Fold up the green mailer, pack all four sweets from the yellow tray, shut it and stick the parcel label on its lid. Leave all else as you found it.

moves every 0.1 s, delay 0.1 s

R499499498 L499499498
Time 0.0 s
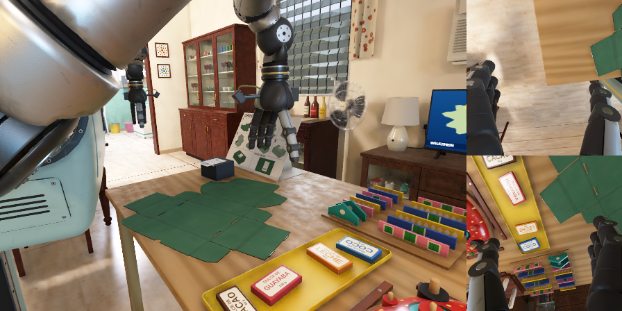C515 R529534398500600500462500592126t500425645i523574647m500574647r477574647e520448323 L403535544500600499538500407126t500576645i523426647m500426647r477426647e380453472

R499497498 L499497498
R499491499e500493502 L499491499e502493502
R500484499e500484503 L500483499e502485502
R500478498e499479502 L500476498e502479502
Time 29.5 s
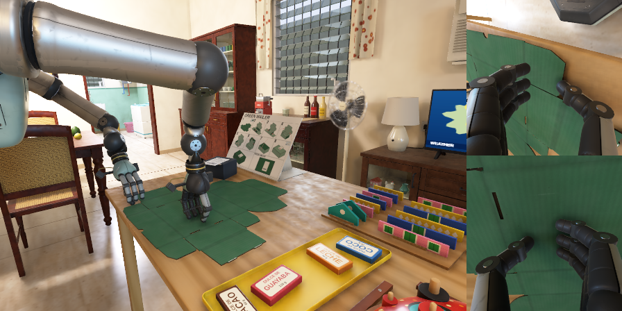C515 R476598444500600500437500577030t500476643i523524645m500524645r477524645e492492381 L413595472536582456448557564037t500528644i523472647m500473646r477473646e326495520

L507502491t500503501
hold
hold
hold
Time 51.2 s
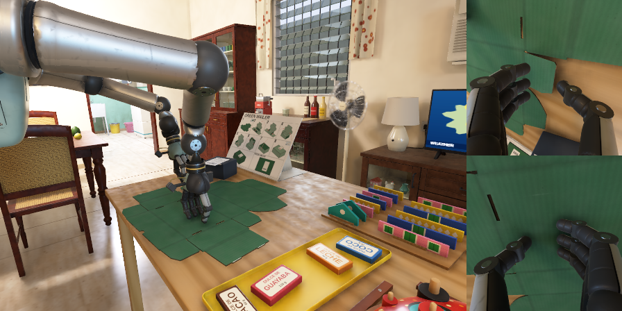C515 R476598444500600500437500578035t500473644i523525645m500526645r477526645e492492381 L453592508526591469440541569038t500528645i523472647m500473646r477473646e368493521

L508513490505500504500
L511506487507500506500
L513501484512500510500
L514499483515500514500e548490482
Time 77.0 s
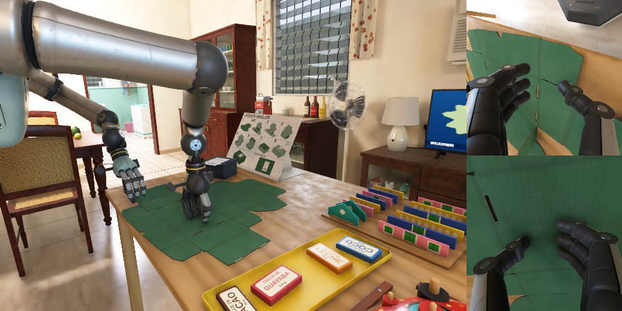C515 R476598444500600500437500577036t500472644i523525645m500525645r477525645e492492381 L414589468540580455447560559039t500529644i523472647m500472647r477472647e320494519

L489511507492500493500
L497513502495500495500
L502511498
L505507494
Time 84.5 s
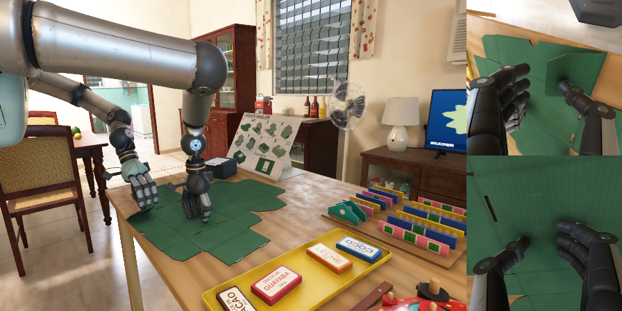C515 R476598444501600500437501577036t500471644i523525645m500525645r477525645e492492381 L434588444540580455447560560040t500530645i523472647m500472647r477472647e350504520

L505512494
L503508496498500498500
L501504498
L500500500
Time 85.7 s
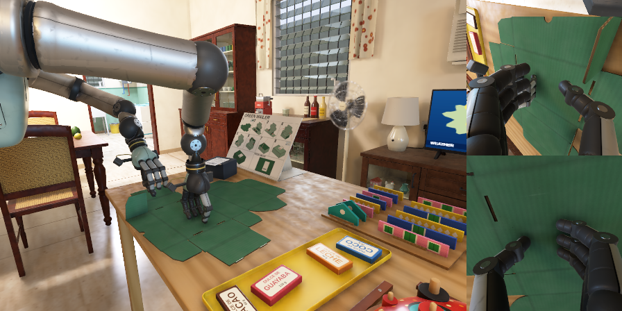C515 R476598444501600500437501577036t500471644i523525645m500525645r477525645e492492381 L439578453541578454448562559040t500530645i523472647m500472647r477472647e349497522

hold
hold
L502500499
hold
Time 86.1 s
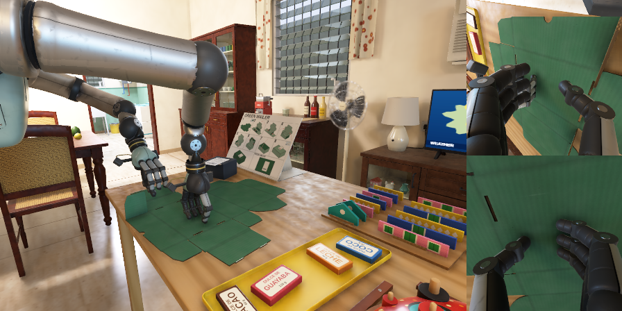C515 R476598444501600500437501577036t500471644i523525645m500525645r477525645e492492381 L440578453541578454448562559040t500530645i523472647m500472647r477472647e349497522

hold
hold
R504490491501499501500 L509500503506500506500t500503500i500497500m500496500r500496500
R511471485501497502500 L517501506512499511500t500507500i500493500m500493500r500493500
R523463485504497504500t500499501 L521500506515499513500t500510500i500490500m500490500r500490500
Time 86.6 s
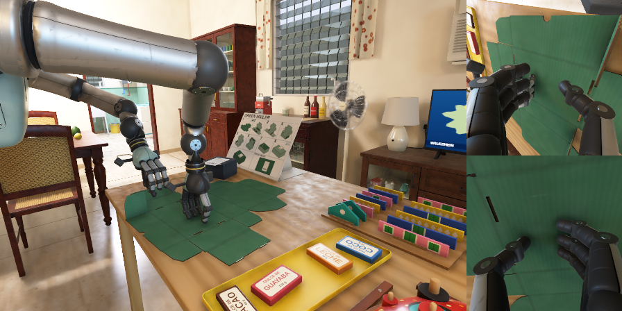C515 R477595442500600500435500576038t500471645i523527646m500527646r477527646e495488377 L442579455537583458444556562042t500531645i523471647m500471647r477471647e359496522

R530469486506497506500t500499500 L519500505515500514500t500512500i500488500m500489500r500489500e562484490
R538477489508498508500 L517501505515500514500t500512500i500488500m500488500r500488500e562484485
R544484492510499509500 L516503505515500513500t500513500i500488500m500488500r500488500e561485479
R548490494512500511500 L514507504514500512500t500513500i500488500m500488500r500488500
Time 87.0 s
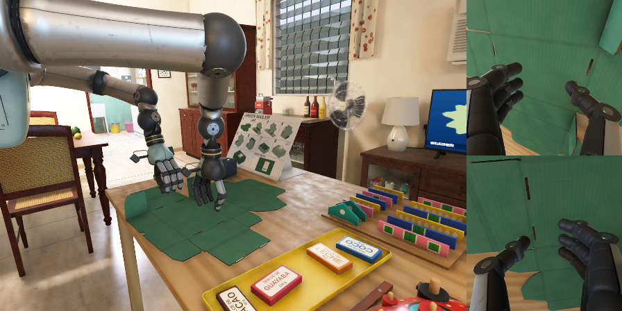C515 R492583437491599510433486573039t500470645i523527646m500527646r477527646e501483360 L450580458519596478436529571067t500543645i523458647m500458647r477458647e384489516

R548496494514500513500 L513510502512500511500t500513500i500488500m500488500r500488500
R546501494515501514500 L509515500510500509500t500513500i500488500m500488500r500488500
R542505495516501515500 L506517499509500507500t500512500i500488500m500488500r500488500
R533509496517500515500 L503519499506500505500t500511500i500491500m500490500r500490500
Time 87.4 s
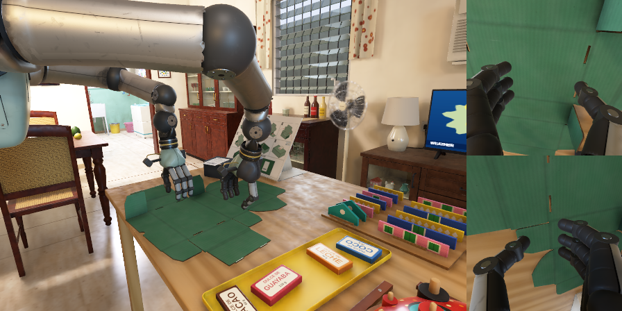C515 R512581435472591530439459568039t500470645i523527646m500527646r477527646e502488350 L455586459504600495433507574095t500557646i523444647m500444647r477444647e401489505

R525514496516500515500 L502520499504500503500
R514519498514500512500 L499521500
R505521499511500509500 L499520500
R500518500506500505500 L498517500
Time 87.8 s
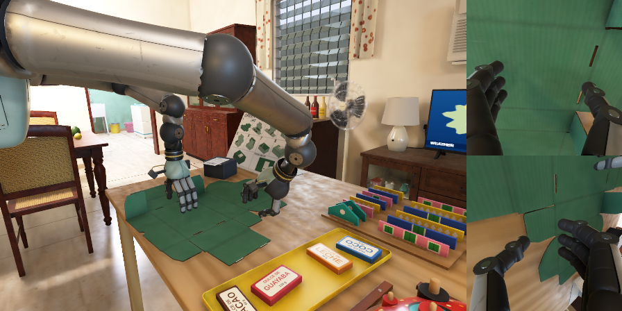C515 R522588434455575549450434555039t500470645i523527646m500527646r477527646e500498354 L456594459500600500433500574112t500565646i523437647m500436647r477436647e404494501

R497514501 L498514500
R495510502 L498512500
R496506502 L498512500i500499500
R498503502 L498512500t500499500
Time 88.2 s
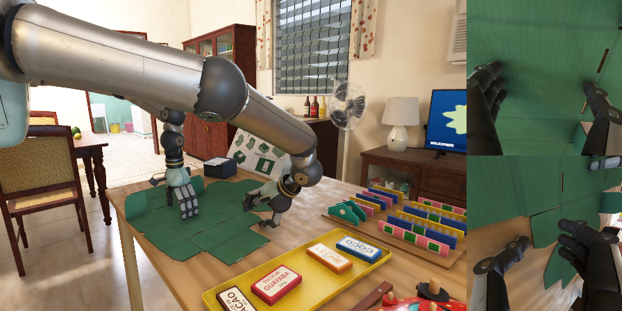C515 R521594434453572551451430553039t500470645i523527646m500527646r477527646e498502357 L456598459501600499433501574113t500567645i523437647m500436647r477436647e404496501

R499502501 Lt500498500
L498512501
Li500498500
Lt500497500
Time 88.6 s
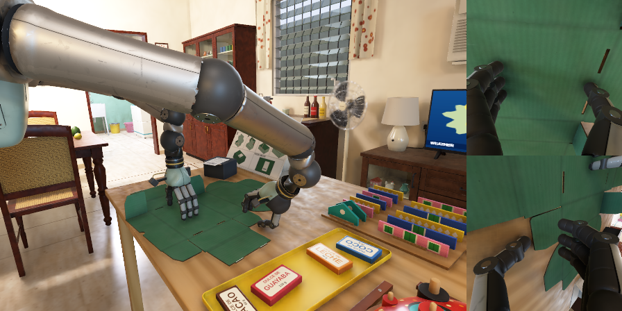C515 R521594434453572551451430553038t500472644i523527646m500527646r477527646e498502358 L456599458501600499433502574113t500567644i523437646m500436647r477436647e404496501

R496501503t500498501
R494501506 Li500498500m500499500
R493501507t500497501 Lt500496501
R493501506 Li500497500r500501499
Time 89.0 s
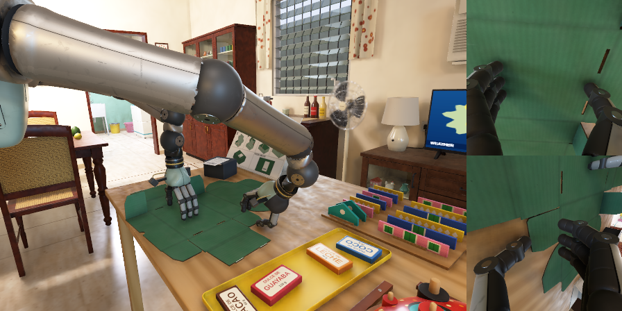C515 R519594436453572551451430553037t500472644i523527646m500527646r477527646e498502358 L456599459501600499433502574113t500567644i523437646m500436647r477435647e404496501

R494501504t500496501 Lt500496502
R496500502 Lt500495502
R497501502t500496501
Rt500496501 Lr500499501
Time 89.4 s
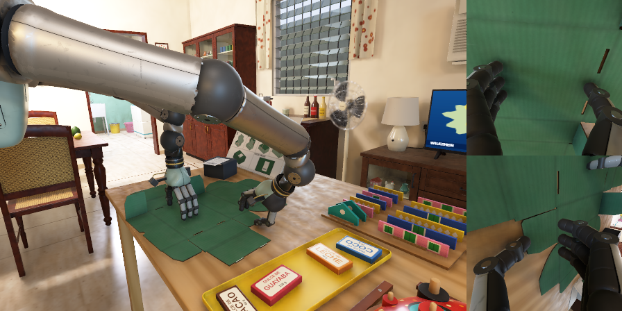C515 R518594437453572551451431553038t500471645i523527646m500527646r477527646e498502358 L456599459501600499433502574113t500567644i523436646m500436647r477436646e404496501

Lt500495503
hold
Rt500496501
R497502502 Lt500494502
R496502503
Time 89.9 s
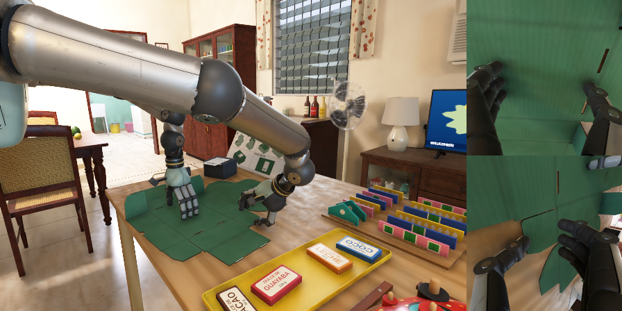C515 R518594437453572551451431553039t500471645i523527646m500527646r477527646e498502358 L456598459501600499433501574113t500567645i523437646m500436647r477436647e404496501

R495502504t500495501 Li500497501
R495501504 Lt500494501r500501500
R495500504 Lm500500499
R496499503 Li500497500m500501500
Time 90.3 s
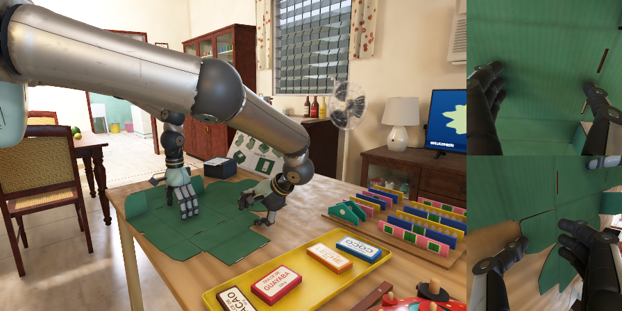C515 R518594438454572551451431553041t500469645i523527646m500527646r477527646e498502357 L456598459500600499433501575113t500566645i523436647m500435647r477436647e404496501

R496498503t500498501 Lt500494501
R496497502t500500501 Li500497500
R497496502
R497495502t500503500 Li500497500
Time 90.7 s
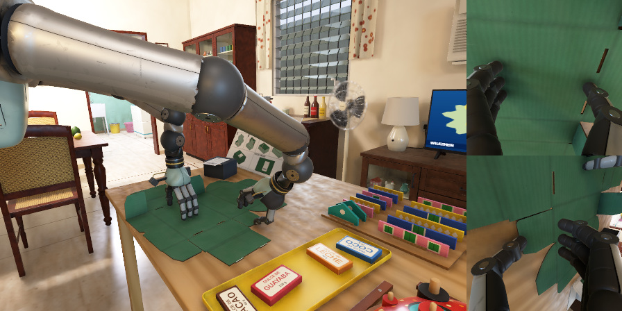C515 R517592438453572551451431553045t500465646i523527646m500527646r477527646e498501357 L456599459500600499433501575112t500566645i523436647m500436646r477436647e404496501

R497493502t500505500
R497492502t500506500
R496491503t500507499 Lr500499500
R495490504t500508499
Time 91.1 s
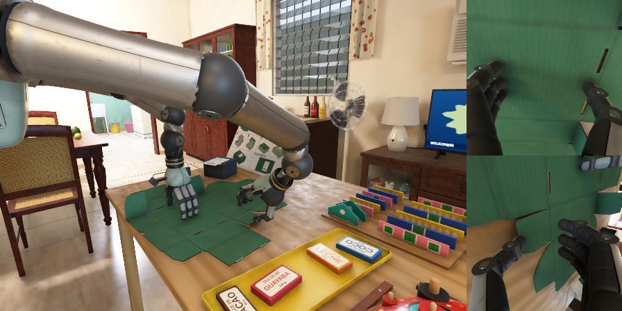C515 R517589438454572551451431553044t500465646i523527646m500527646r477527646e499500355 L456599459500600499433501575112t500566645i523436647m500436646r477436647e404496501

R494490505500500500500t500509498
R493490507499500499500t500509498
R491490508497500498500t500510498 Lt500493502r500501500
R490490510496500497500t500510498e502489502 Lr500501500
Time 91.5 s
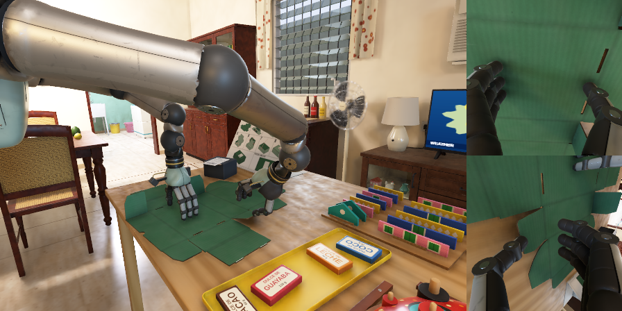C515 R516585439456575549449434556042t500468645i523527646m500527646r477527646e500497353 L456599459500600499433501574112t500566645i523436647m500436647r477435647e404496501

R489491510496499497500
R489492510496499497500t500509499 Li500497499
R489494510497500497500t500508499
R489495510498500498500
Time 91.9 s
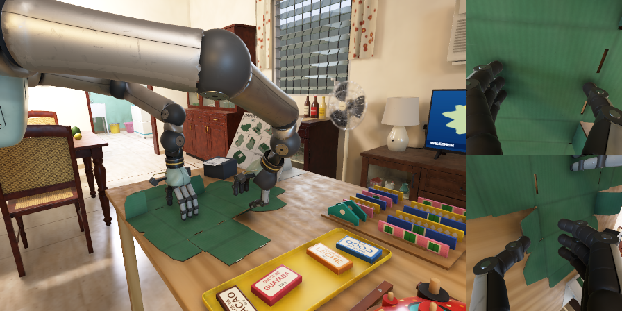C515 R514581442461581544446441560037t500472644i523527646m500527646r477527646e501492353 L456599459500600499433501574112t500566645i523436646m500436646r477436646e404496501

R491498509499499499500
R493500507t500503500 Li500497500
R495502505500500501500t500500501
Rt500497502
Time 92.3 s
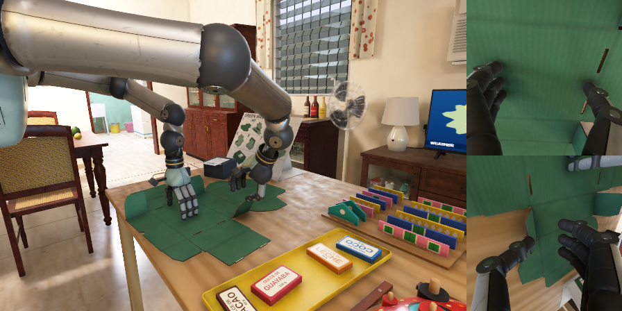C515 R512579444462582542445443561031t500478643i523527646m500527646r477527646e501491354 L456599459501600499433501574112t500566645i523436646m500436646r477436646e404496501

Rt500495502
Rt500493503
Rt500492503
R496504503t500492503 Lt500492501
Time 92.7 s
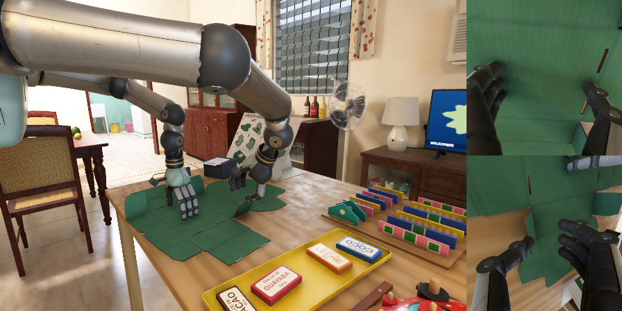C515 R513579444462582542445443561034t500475644i523527646m500527646r477527646e501491354 L456599459501600499433501574112t500566645i523436646m500436646r477436646e404496501

Rt500492502 Lm500500501
R496504503501499501500t500494502
Rt500496501 Lt500492502m500500501
R495504504
